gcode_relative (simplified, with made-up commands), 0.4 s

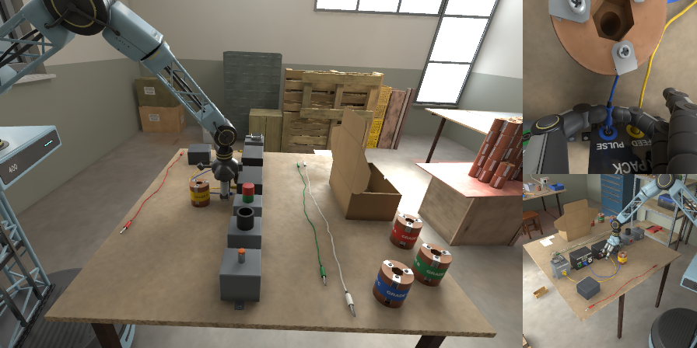R 787 20 816, 4 14 -99, 23 96 14, 5, tips 0 -16 157, 30 97 176, 0 12 158, -30 96 176. Base. Camera 697 -836 1360, 23 86 -46, 97 -24 4

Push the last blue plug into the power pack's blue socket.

G91 G1 X8.5 Y-3.0 Z0.2 A-1.4 B-3.8 C3.5 S0.0
M100 (middle) 0.0 0.2 1.2
